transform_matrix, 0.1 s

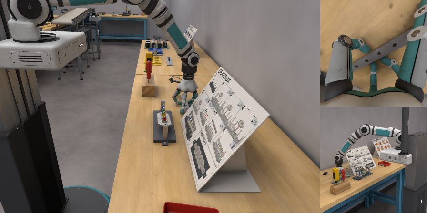R 643 268 860, 0 0 -100, 100 3 0, 40, tips 0 -28 133, 113 -37 129, 16 22 132, -17 22 133, -113 -37 129. Base. Camera 481 -791 1372, 2 90 -44, 100 -1 3
matrix: -0.027 1.000 -0.002 0.643 1.000 0.027 -0.004 0.268 -0.004 -0.002 -1.000 0.860; gripper: 0.040; thumb: 0.000 -0.028 0.133; index: 0.113 -0.037 0.129; middle: 0.016 0.022 0.132; ring: -0.017 0.022 0.133; little: -0.113 -0.037 0.129
base: 0.000 0.000 0.000

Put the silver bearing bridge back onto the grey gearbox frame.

gripper: 0.032; thumb: 0.000 -0.024 0.133; index: 0.112 -0.037 0.129; middle: 0.014 0.019 0.132; ring: -0.014 0.019 0.133; little: -0.113 -0.036 0.130
